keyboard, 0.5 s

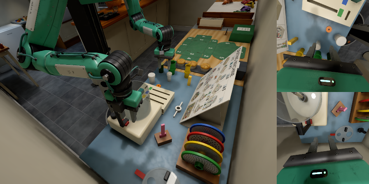R -89 390 279, -3 100 -4, 91 1 -42, 36. L 103 481 706, 0 100 0, -89 0 46, 48. Base. Camera 628, -9 69 72, 99 13 0

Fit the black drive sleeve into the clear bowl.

R> d72 f45 s72 k4 q13 j1
